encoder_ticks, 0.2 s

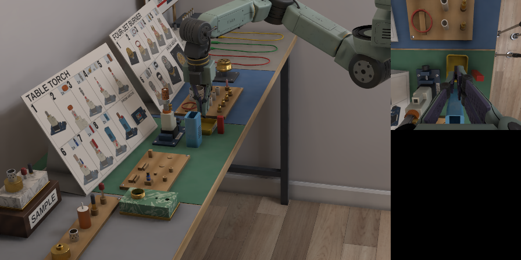R joints 23 113 -88 94 -70 95 158, 690 212 78, 1 -10 -99, -100 -7 0, 4. Torso joints 600. Base. Camera 14 1856 877, 35 -82 -44, -93 -37 -6
2307,3332,1045,3122,1257,3134,3844,4,600,0,0,2048

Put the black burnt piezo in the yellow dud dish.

2296,3335,1033,3125,1250,3139,3852,0,600,0,0,2048
